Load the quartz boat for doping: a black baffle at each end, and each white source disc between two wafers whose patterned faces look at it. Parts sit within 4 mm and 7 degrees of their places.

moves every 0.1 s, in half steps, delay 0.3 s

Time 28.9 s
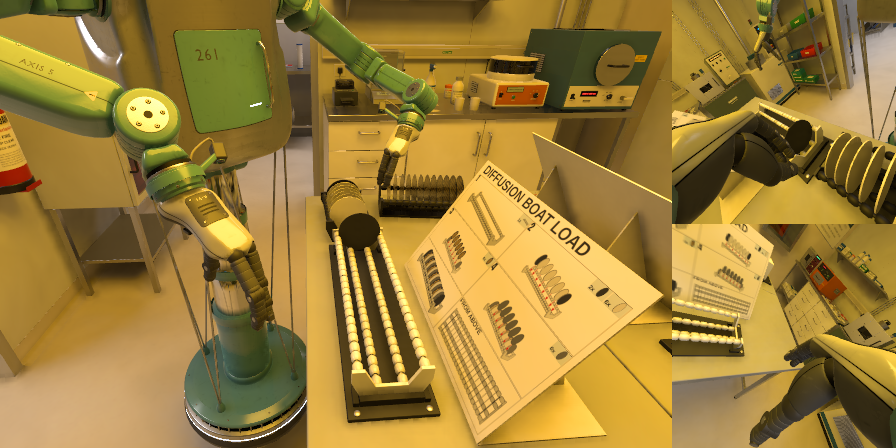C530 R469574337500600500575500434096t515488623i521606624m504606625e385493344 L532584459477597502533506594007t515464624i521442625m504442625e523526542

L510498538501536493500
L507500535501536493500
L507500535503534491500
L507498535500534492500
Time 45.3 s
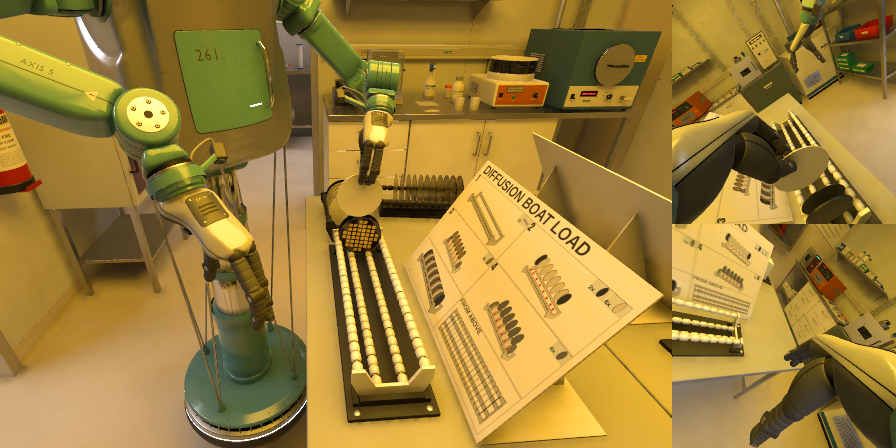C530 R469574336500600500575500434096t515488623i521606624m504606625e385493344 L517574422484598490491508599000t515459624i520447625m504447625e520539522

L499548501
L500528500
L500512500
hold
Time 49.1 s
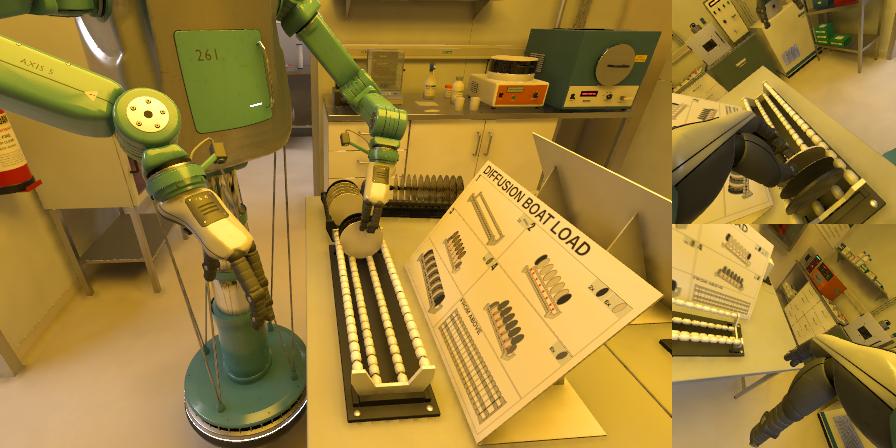C530 R469574337500600500575500434096t515488623i521606624m504606625e385493344 L518595421484598513499486599005t515464624i520445625m504444625e519542510

L559464549500470494500
L567480560501464493500
L566492562501462493500
L564498560504462493500
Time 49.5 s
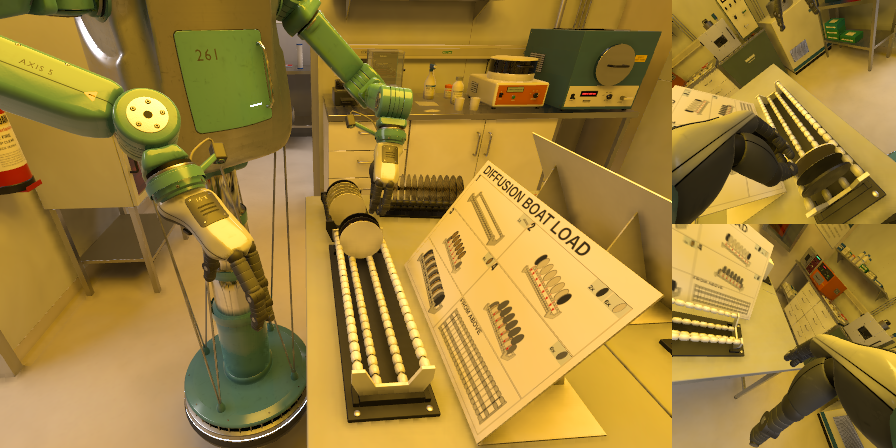C530 R469574336500600500575500434096t515488623i521606624m504606625e385493344 L526586427485598511485486598006t515464624i521443625m504443625e522538517

L564500557504462493500
L564500557504464493500
L564498557504464493500
L566498559504462493500
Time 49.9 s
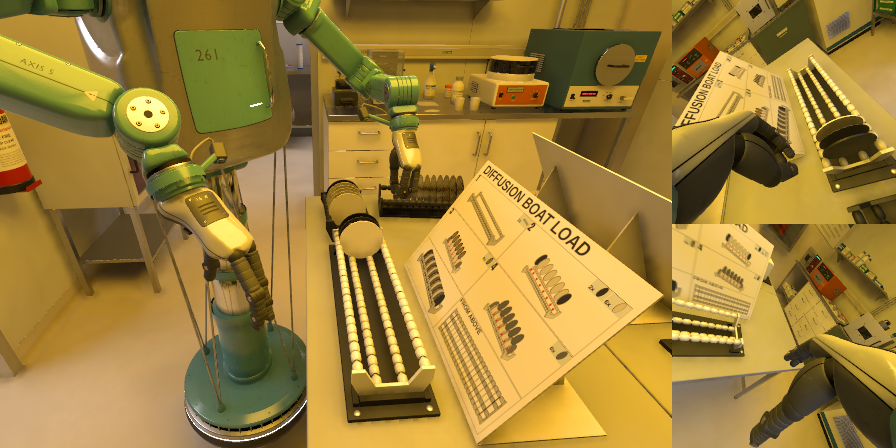C530 R469574337500600500575500434096t515488623i521606624m504606625e385493344 L540585441487599510457486589007t514465624i521443625m504443625e522534529

L566498559506462491500
L564498557507464493500
L564500557506464494500
L566500559507462496500
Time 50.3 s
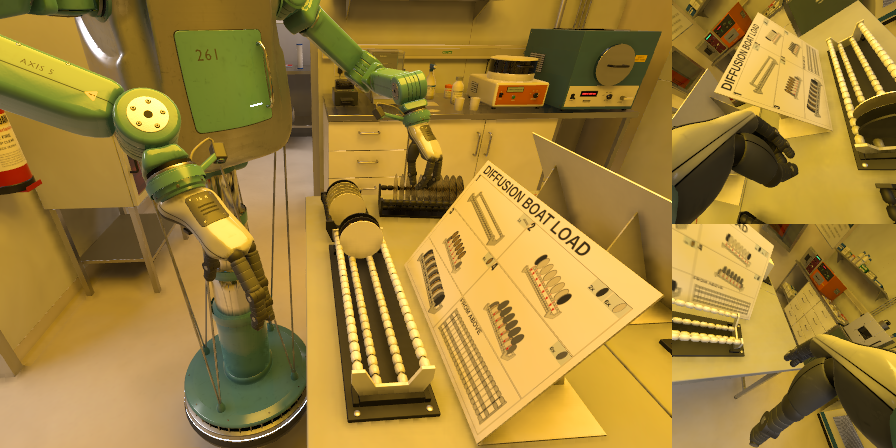C530 R469574337500600500575500434096t515488623i521606624m504606625e385493344 L554584454490599509433486573007t514465624i521443625m504443625e522531537

L566500559508462494500
L566498556508464494500
L566498556507464496500
L568496556507462496500e511488497
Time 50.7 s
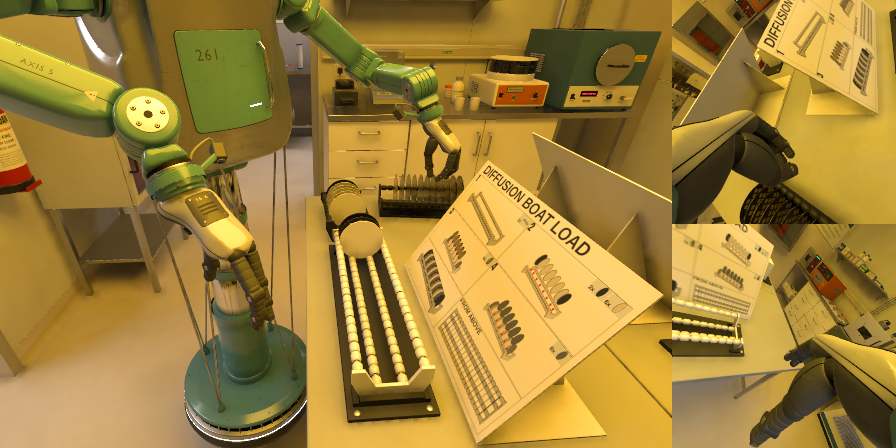C530 R469574337500600500575500434096t515488623i521606624m504606625e385493344 L569584466490599511415486551007t514465624i521443625m504443625e522529540

L567500557508462497500
L567502557508464497500
L563508556508466497500
L549524545506474497500
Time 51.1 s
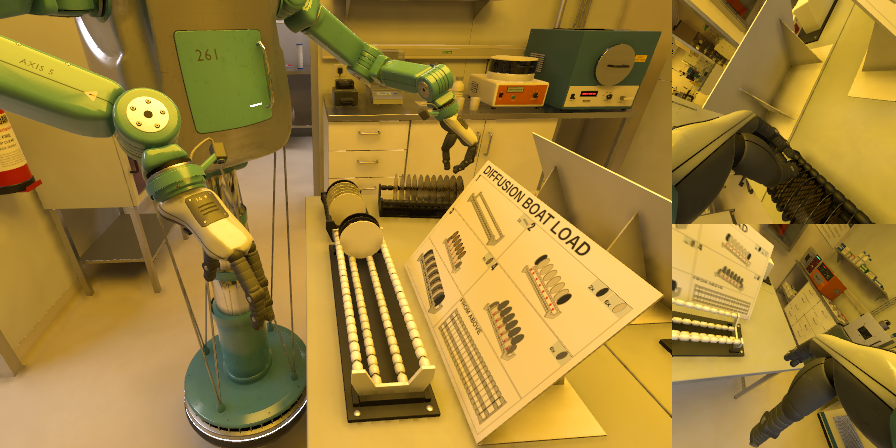C530 R469574337500600500575500434096t515488623i521606624m504606625e385493344 L583583479489598514404486524007t514465624i521443625m504443625e524527539

L533538532504482499500
L516536518
L504526507501498499500
L499514501
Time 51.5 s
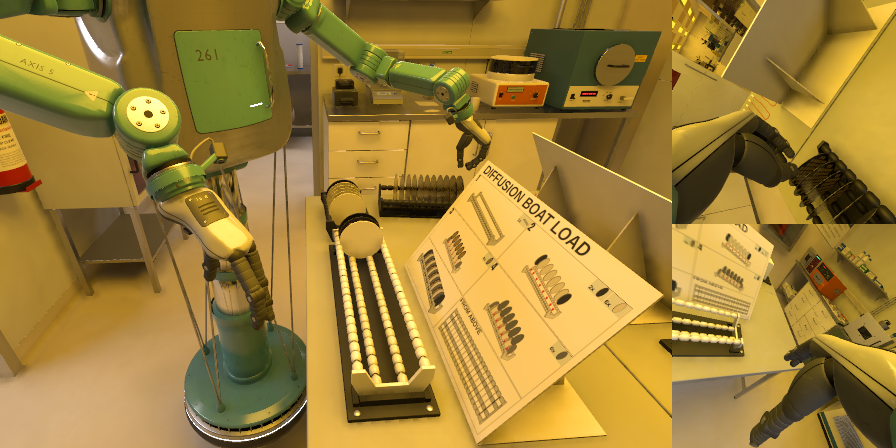C530 R469574337500600500575500434096t515488623i521606624m504606625e385493344 L594588489486598516401486504007t514465624i521443625m504443625e525528535

hold
hold
hold
L499512501
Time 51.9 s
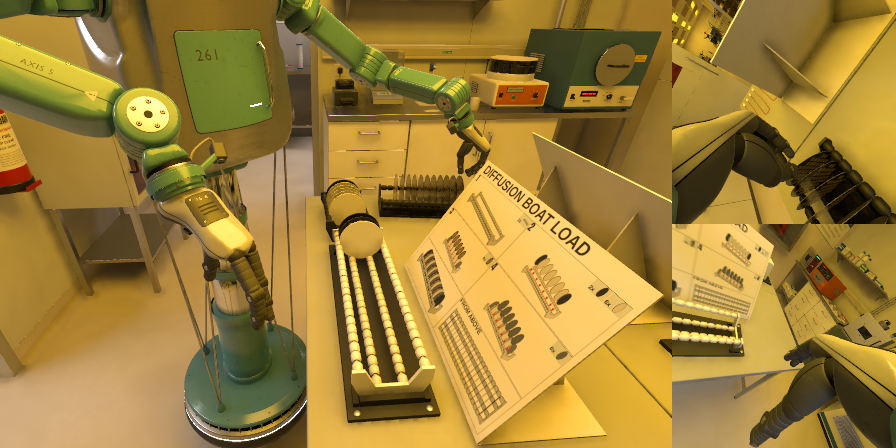C530 R469574337500600500575500434096t515488623i521606624m504606625e385493344 L594592490487598516401486503007t514465624i521443625m504443625e525529534

L499524501
L500530503
L500528506
L499522504
L499516501
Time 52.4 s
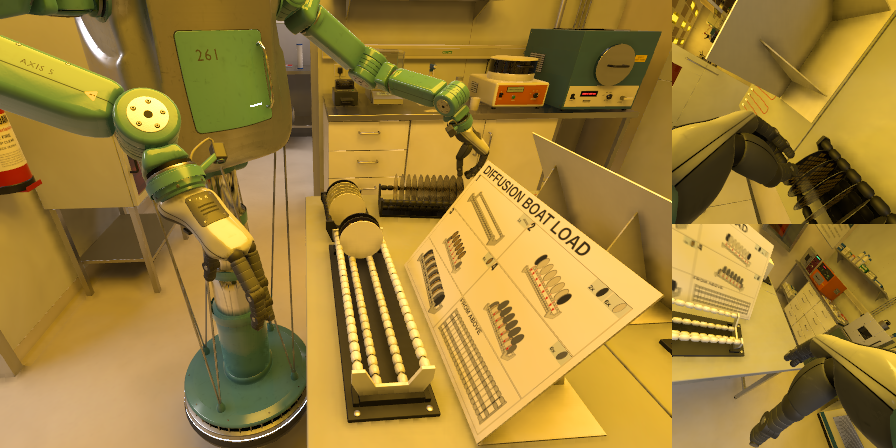C530 R469574337500600500575500434096t515488623i521606624m504606625e385493344 L594595491487598516401486503007t514465624i521443625m504443625e524530533

hold
L500502500
Lt501501501
hold
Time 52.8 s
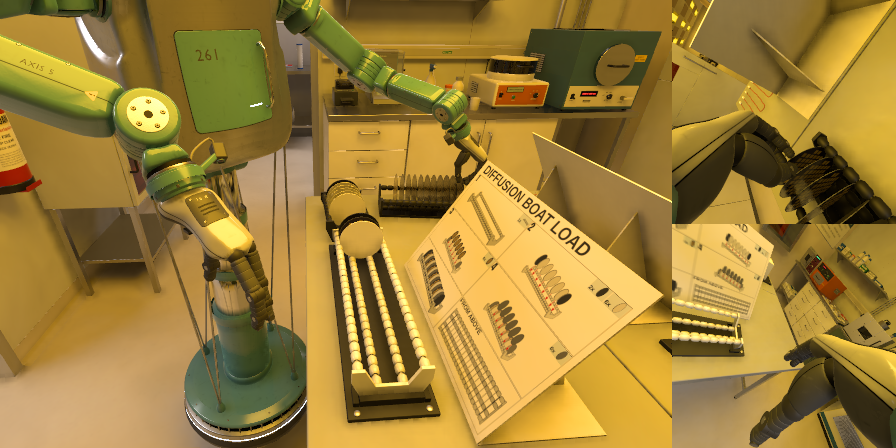C530 R469574337500600500575500434096t515488623i521606624m504606625e385493344 L594600491487598516401486503006t515464624i521443625m504443625e523532532

Lt501499500i500501500m500502500
Lt500495500i500503500m500504500
Lm500505500
Lt500496500i500503500m500505500
L500500500500500497500i500504500
L499496501498502487500t500500499m500499500
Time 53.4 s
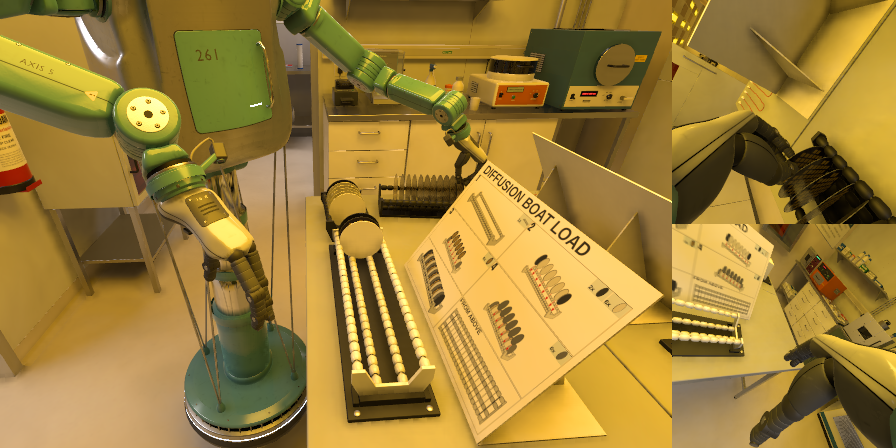C530 R469574337500600500575500434096t515488623i521606624m504606625e385493344 L594600491487598516401486503001t515461624i521444625m504445625e523532532

L496492501498504476500t500498499i499500500m500501499
L493490501498504473500t501493498i499501499m500503499
L492486500498504473500t501489497i499503498m500504498
L496470499498504482500t501488497i500505498
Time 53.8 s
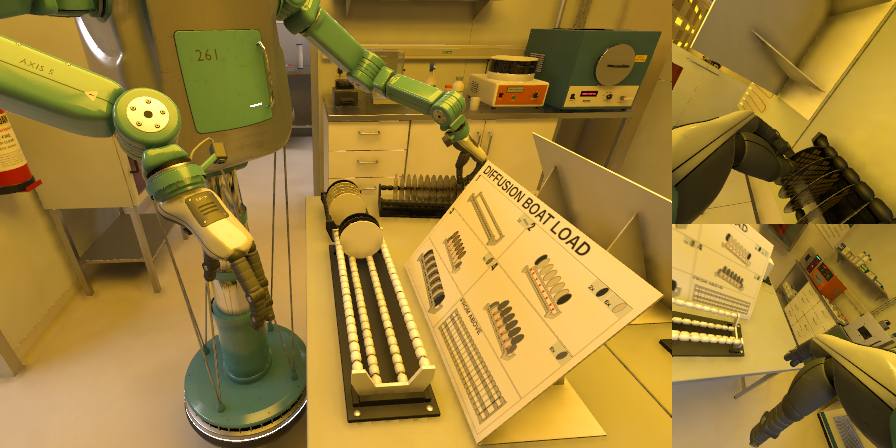C530 R469574336500600500575500434096t515488623i521606624m504606625e385493344 L594599492494598516400493504000t515461624i521447625m504447626e521532536

L499454499t501490497i500506498m500504498
L500432500
L496416496e519458524
L488404480499508501500
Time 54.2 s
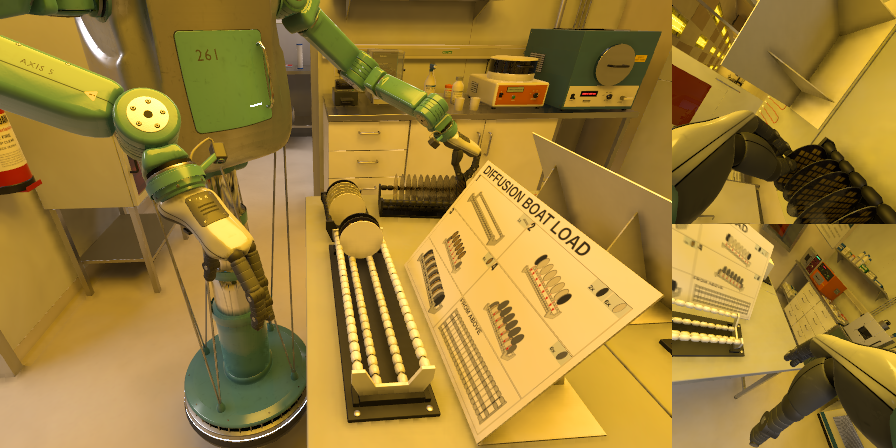C530 R469574337500600500575500434096t515488623i521606624m504606625e385493344 L594594491510598515401509507000t515458624i521446625m504448625e519531542

L478404462499518501500
L465418444499526501500
L455434431497532503500
L447448423496536501500
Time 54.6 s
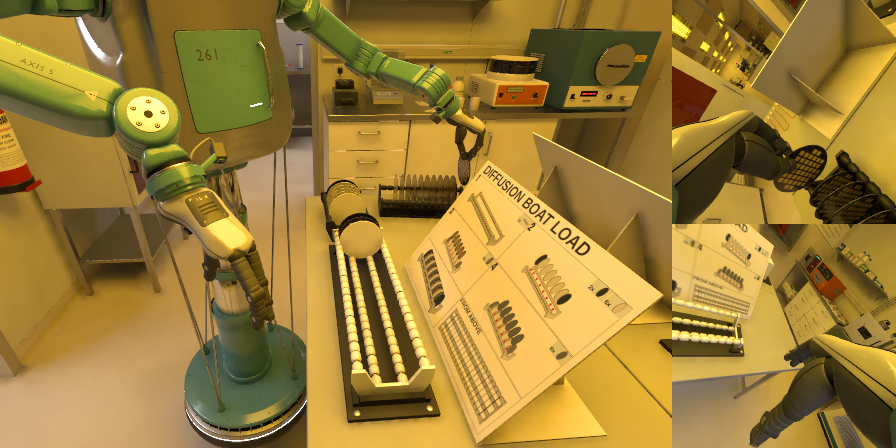C530 R469574337500600500575500434096t515488623i521606624m504606625e385493344 L592575488511598514401509511000t515458624i521446625m503448625e523522546

L443460421496538501500
L440472421496538504500
L437480421496538504500
L433488423494538503500t500491496m501504498
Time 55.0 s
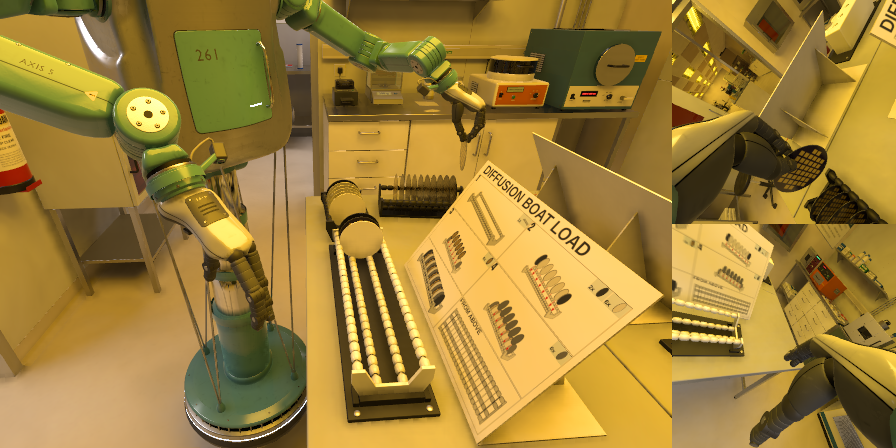C530 R469574337500600500575500434096t515488623i521606624m504606625e385493344 L582561473513599509407509535000t515458624i521446625m503448625e525520545

L431492427496538501500
L430494429497538503500
L427498431496538504500
L424502432496540504500
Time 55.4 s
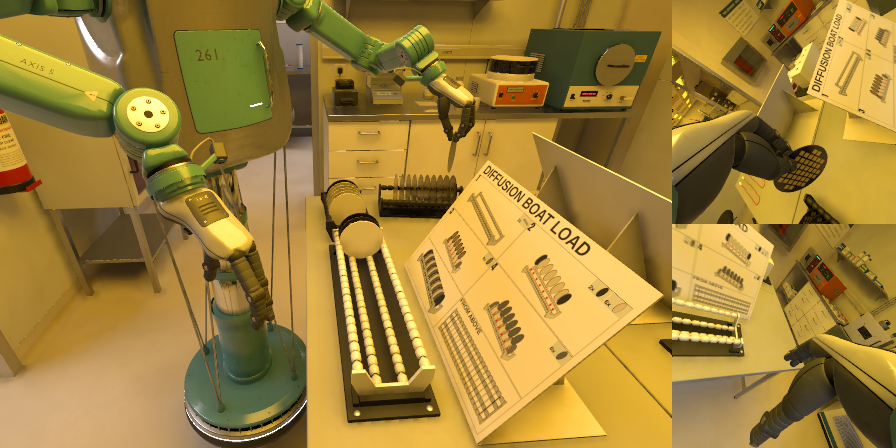C530 R469574337500600500575500434096t515488623i521606624m504606625e385493344 L568557456513599502420509560000t515458624i521446625m504448625e526524539

L423508436497540506500
L422512437497538506500
L420516441497538503500e500516463
L417522444497538503500
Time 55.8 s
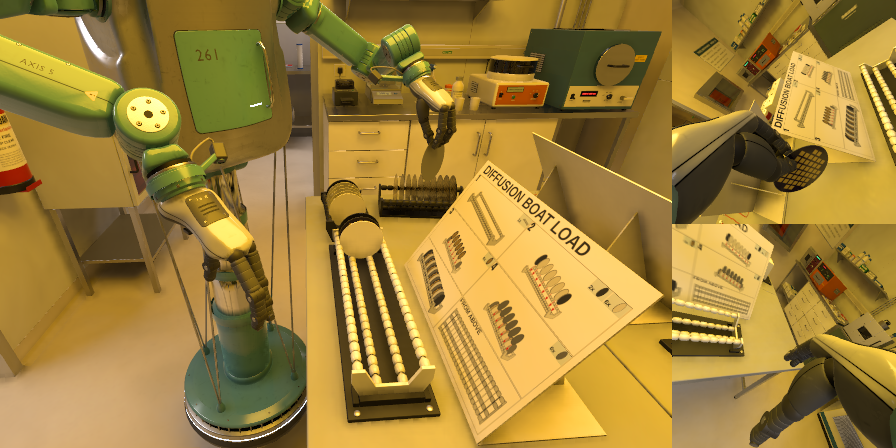C530 R469574337500600500575500434096t515488623i521606624m504606625e385493344 L552557440510599497441509580000t515458624i521447625m504448625e526528531

L417530447497538506500
L420542450497536506500
L423556456499536504500
L436576465500530503500
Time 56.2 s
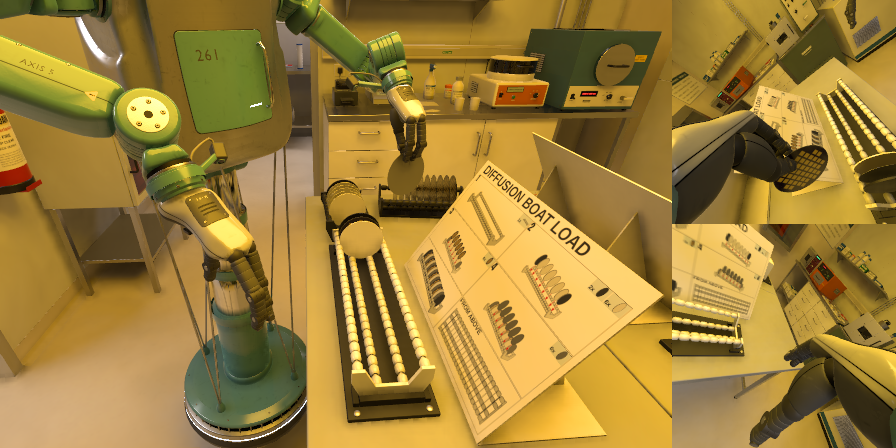C530 R469574337500600500575500434096t515488623i521606624m504606625e385493344 L534562427506600493466509594000t515458624i521447625m504448625e525533523

L454590475500520503500t499491497
L476586488499510501500
L491572497499504501500
L499548501
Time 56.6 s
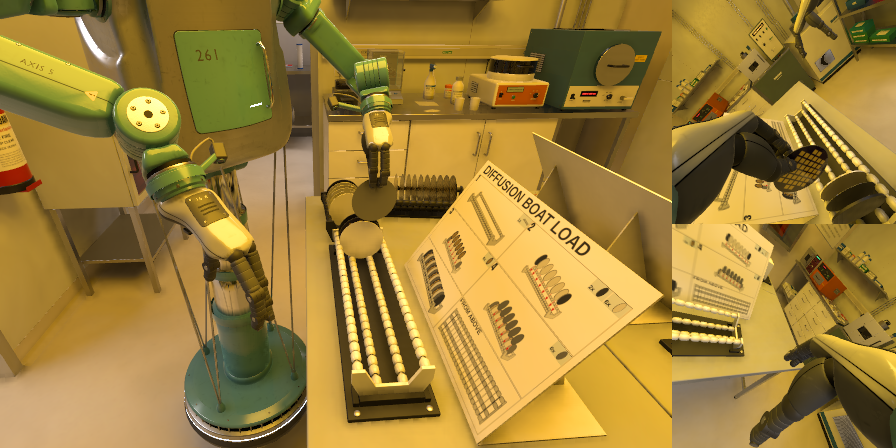C530 R469574336500600500575500434096t515488623i521606624m504606625e385493344 L519576418502600492489508599000t515458624i521447625m504448625e520539517

L500528500
L500514500
hold
hold
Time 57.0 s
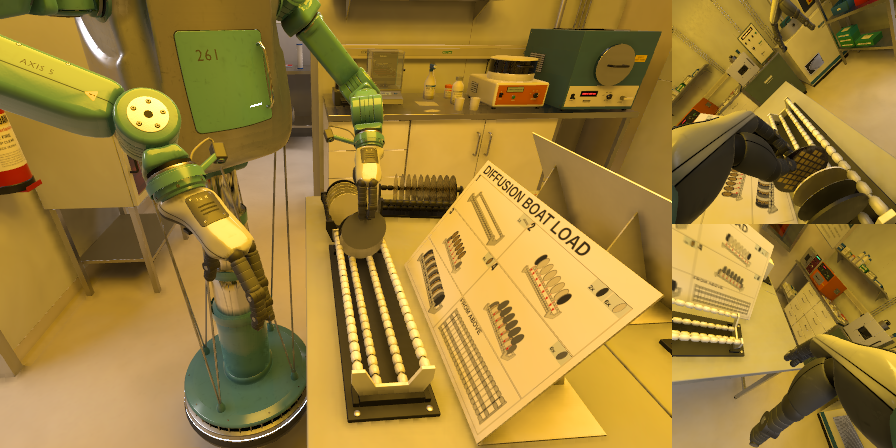C530 R469574337500600500575500434096t515488623i521606624m504606625e385493344 L517589417501600491492509599000t515458624i521447625m504448625e517542517

hold
L500508500503510500500
L499518501506516500500
L500520500503512500500
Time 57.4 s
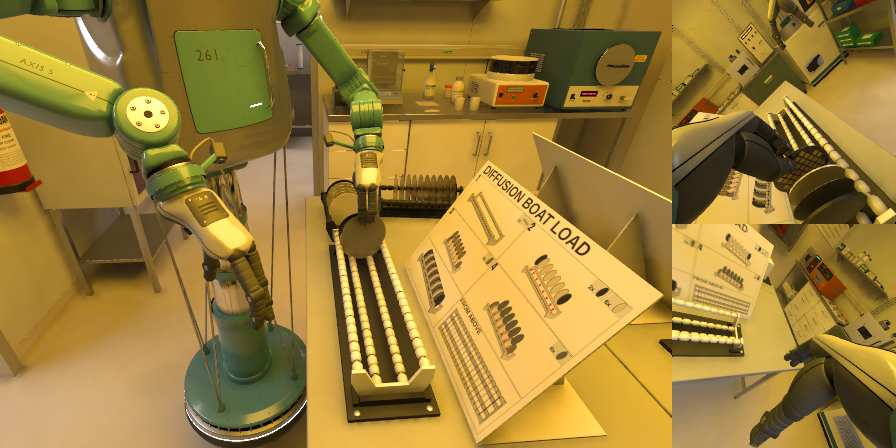C530 R469574337500600500575500434096t515488623i521606624m504606625e385493344 L516590417501600491492509599000t515458624i521447625m504448625e517542517

L500520500503504500500
L499518499511500500500
L500516497520500500500
L500512494525500500500
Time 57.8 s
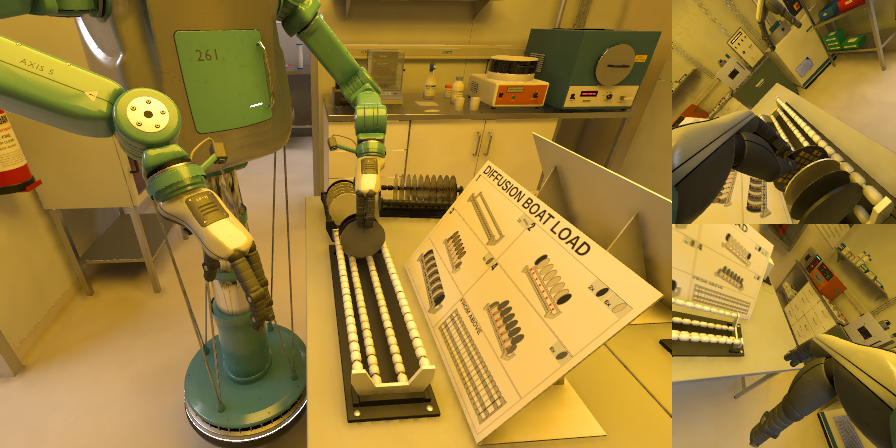C530 R469574337500600500575500434096t515488623i521606624m504606625e385493344 L516594417500600494500506600000t515458624i521447625m504448625e518542516

L500510494525500500500
L500504497517500500500
hold
hold
